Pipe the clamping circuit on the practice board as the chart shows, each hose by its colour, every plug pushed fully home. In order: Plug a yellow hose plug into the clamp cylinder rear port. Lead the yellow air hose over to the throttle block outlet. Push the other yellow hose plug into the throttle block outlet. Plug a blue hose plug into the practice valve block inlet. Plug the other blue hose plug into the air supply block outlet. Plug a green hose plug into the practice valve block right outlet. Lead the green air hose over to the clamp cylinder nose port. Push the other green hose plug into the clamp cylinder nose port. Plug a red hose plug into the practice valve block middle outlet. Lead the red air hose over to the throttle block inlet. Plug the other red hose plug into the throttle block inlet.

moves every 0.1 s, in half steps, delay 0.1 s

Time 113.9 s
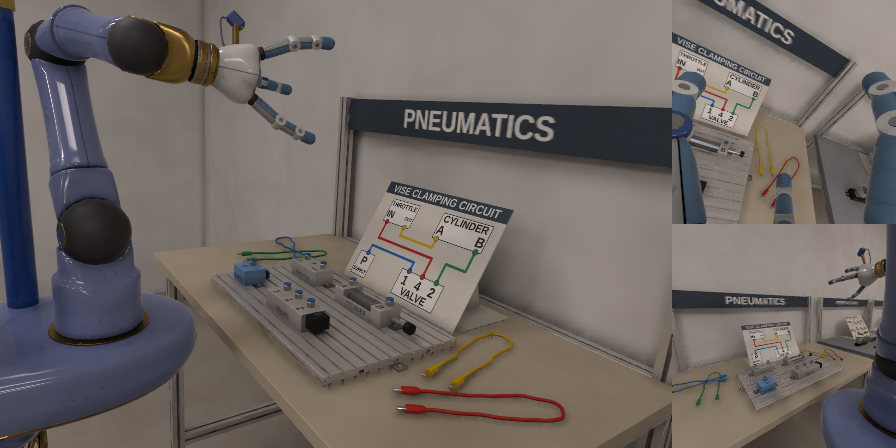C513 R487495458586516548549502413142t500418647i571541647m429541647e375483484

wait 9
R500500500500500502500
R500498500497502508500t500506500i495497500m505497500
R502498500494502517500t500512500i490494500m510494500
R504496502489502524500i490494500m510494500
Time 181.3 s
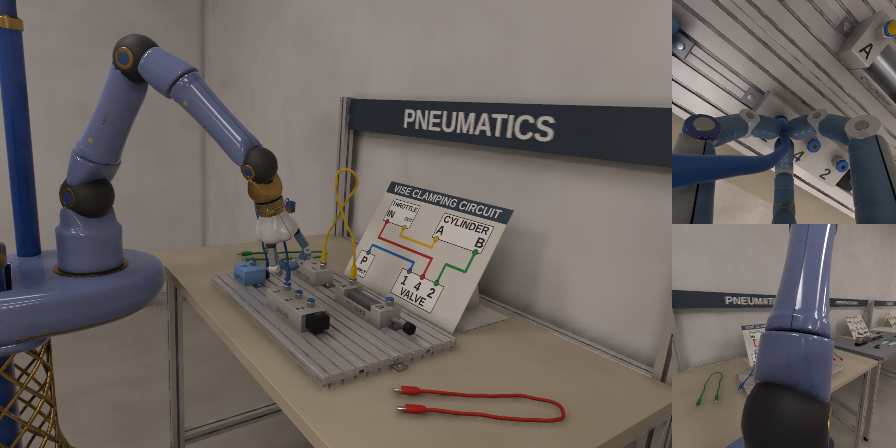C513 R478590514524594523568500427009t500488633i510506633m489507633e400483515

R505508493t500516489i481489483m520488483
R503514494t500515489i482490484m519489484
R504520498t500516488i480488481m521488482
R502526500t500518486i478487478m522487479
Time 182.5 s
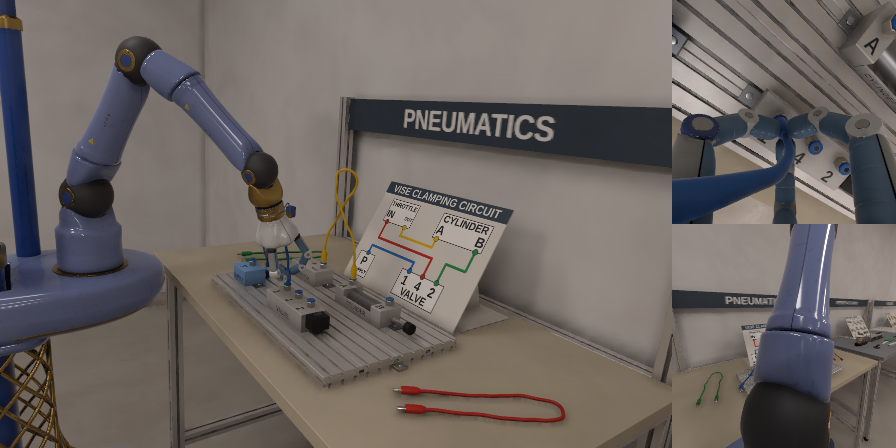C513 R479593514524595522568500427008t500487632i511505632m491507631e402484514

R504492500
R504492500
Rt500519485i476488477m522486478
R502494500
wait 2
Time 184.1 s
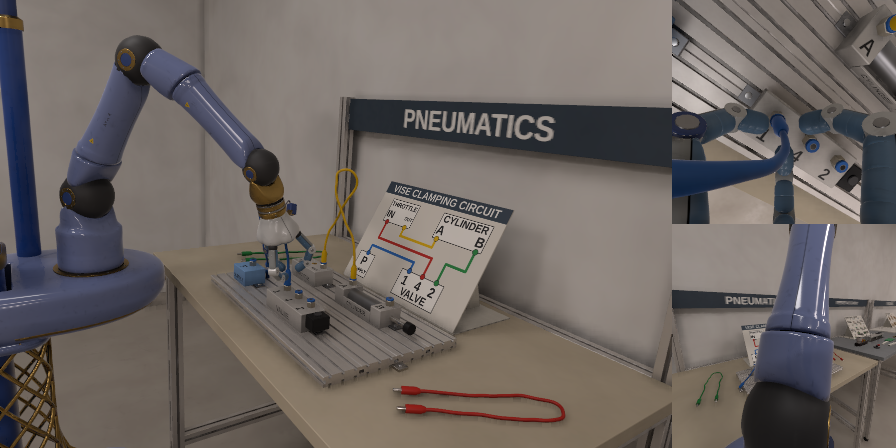C513 R479591513524595522568500427030t500477633i520512633m480512633e401484515

R489486461
R486480451
R483470440
R482458434
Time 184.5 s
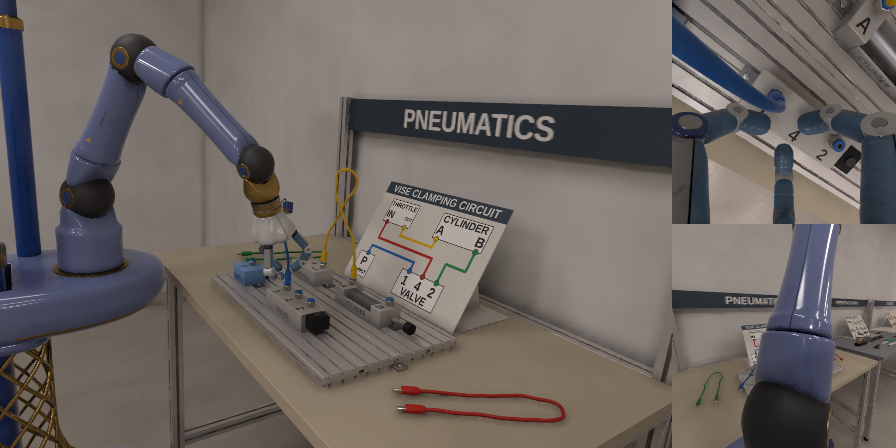C513 R477589506524595522568500427027t500478633i519511633m481511633e399483513

R483446440
R488438449
R492438469
R496446484
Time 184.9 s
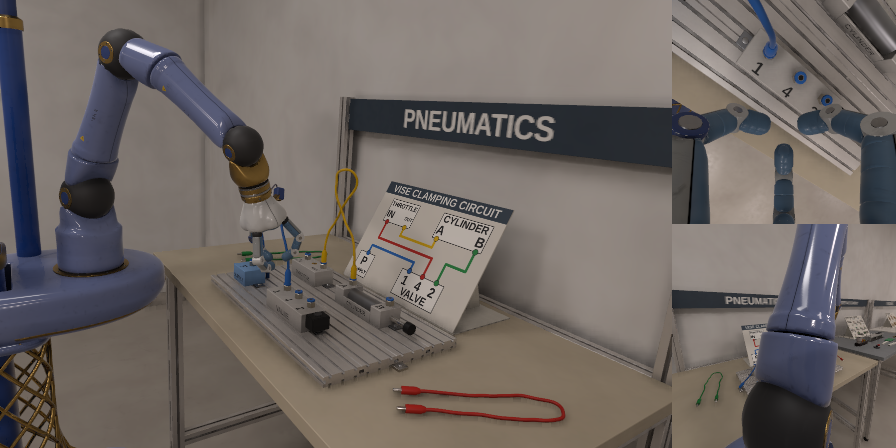C513 R473578494524595522568500427027t500478633i519511633m481511633e394481511

R499468494
R500488498
hold
hold
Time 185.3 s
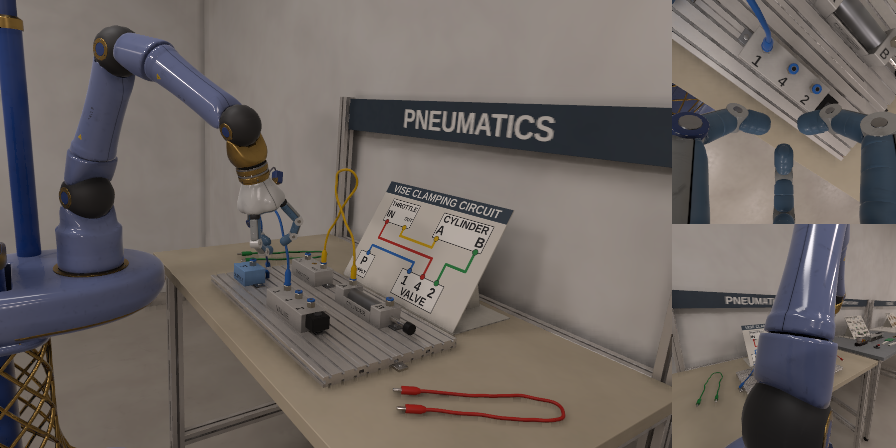C513 R473570492524595522568500427027t500478633i519511633m481511633e392480512

R500500502496494497500
R500498502489486493500
R499496506481480492500
R497496508477478491500
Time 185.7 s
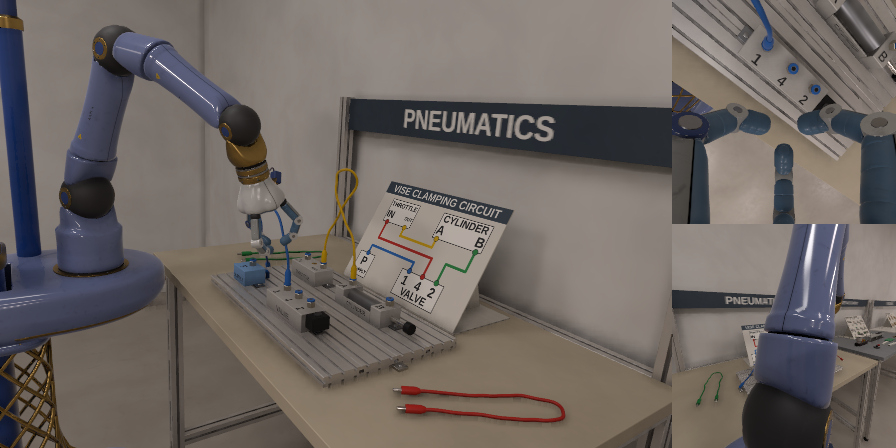C513 R473570492525595520572496430027t500478633i519511633m481511633e391479513

R494494515471474489500
R490492519467470490500
R485488528465462490500
R482488534463456492500
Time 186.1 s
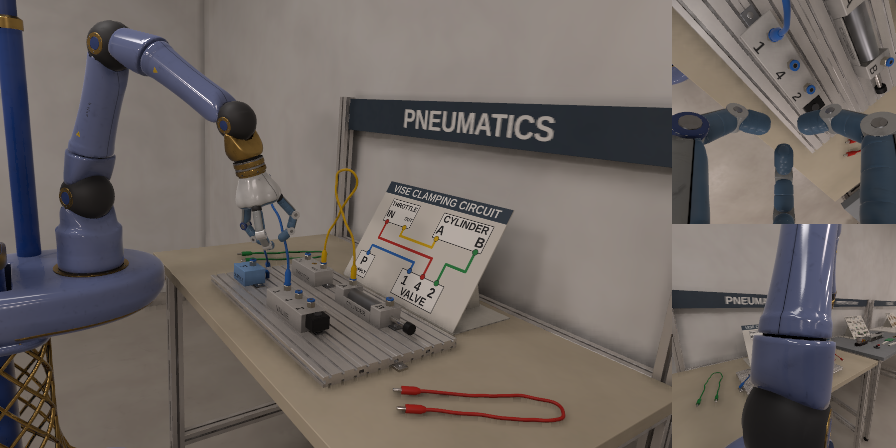C513 R472569494529595505582478447027t500478633i519511633m481511633e385477519

R473488544465450494500
R466490554469446498500
R459494563474444501500
R456496570480442504500
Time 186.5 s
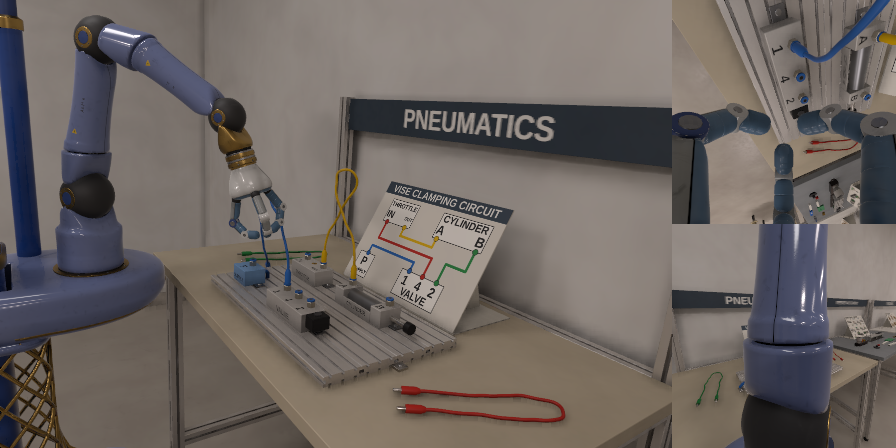C513 R467567503534594493593465486027t500478633i519511633m481511633e374474526

R453496578485440506500
R454496584487440506500
R457498592488438503500
R464498599490438503500e458502521
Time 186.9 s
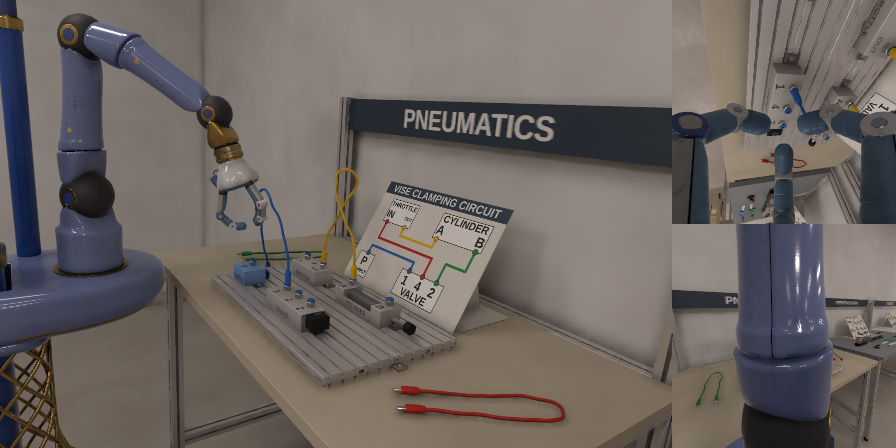C513 R457566518535594495590468531027t500478633i519511633m481511633e363473532

R470500604490438503500
R479500609492438501500
R488502616494436499500
R494504620494438499500
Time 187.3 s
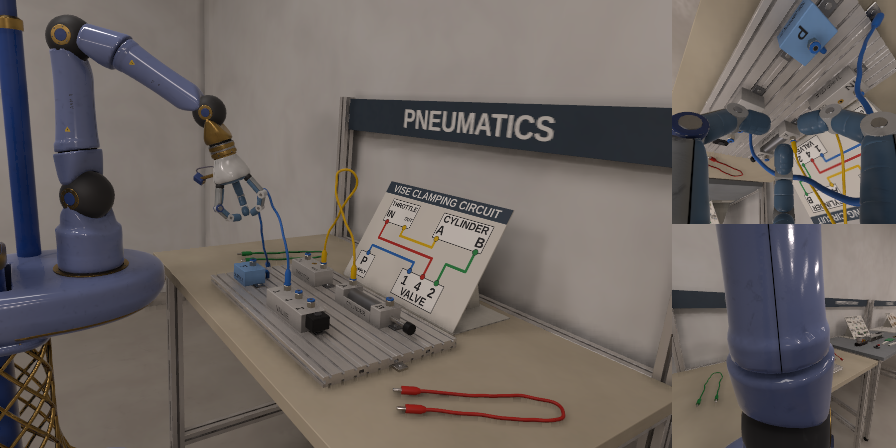C513 R451566540534594503567474569027t500478633i519511633m481511633e356473535

R502508619490440499500
R506512616484440498500
R507518608473446495500
R506524598463452494500
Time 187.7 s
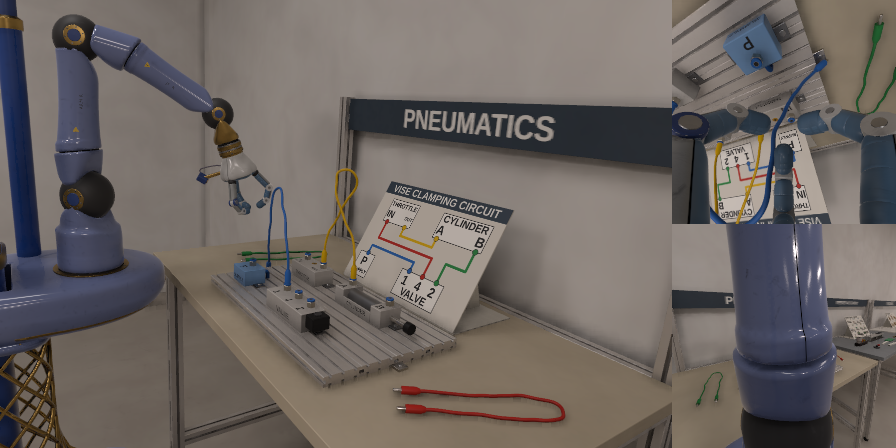C513 R450568564533594509530481593027t500478633i519511633m481511633e362473535

R506530582457458493500
R506532568451464494500
R505536556447472492500
R504540548443476493500
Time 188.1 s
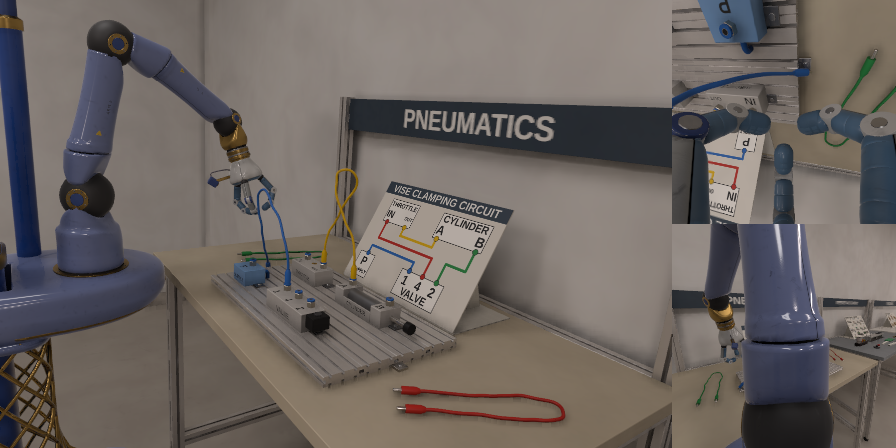C513 R452574581535593490499511599027t500478633i519511633m481511633e380475537

R503544538441478493500
R500548532441482495500
R499550524441484497500
R498552518443486499500
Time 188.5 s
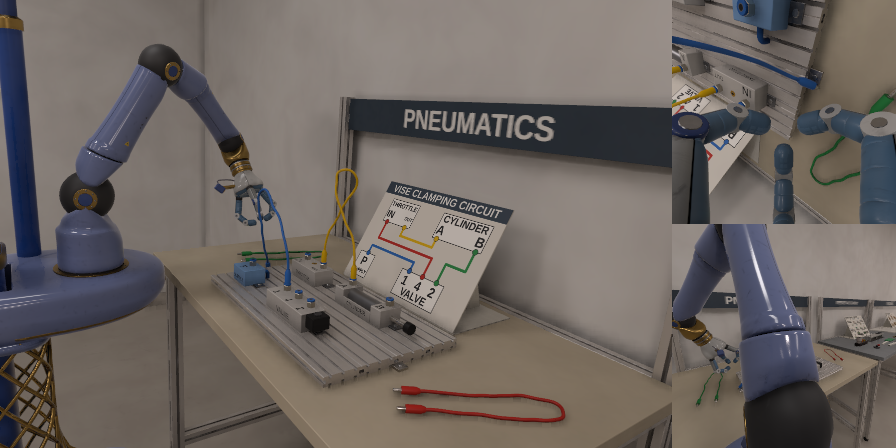C513 R453582589543581459485551585027t500478633i519511633m481511633e401485553

R498552514448490500500
R499552510454492501500
R499550508462492503500
R498548504468492504500e522566552
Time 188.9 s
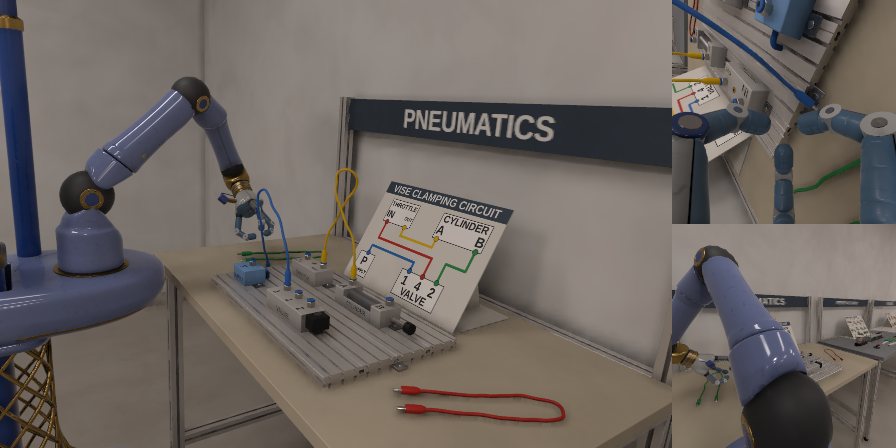C513 R453592592546561436478578559027t500478633i519511633m481511633e411501571

R498542502476492505500e518554536
R500538500484494504500
R500522500492498503500
hold
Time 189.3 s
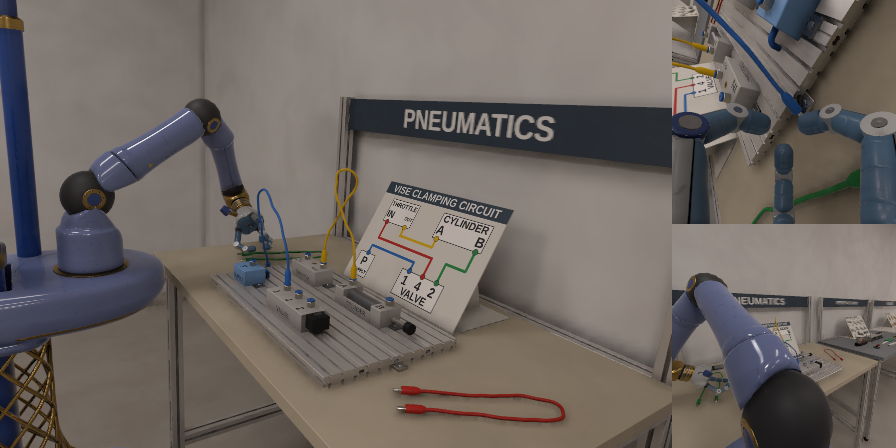C513 R453601592548550428473586543027t500478633i519511633m481511633e414513580

R500500498500500500500
hold
R502500498
R505504493502498502500
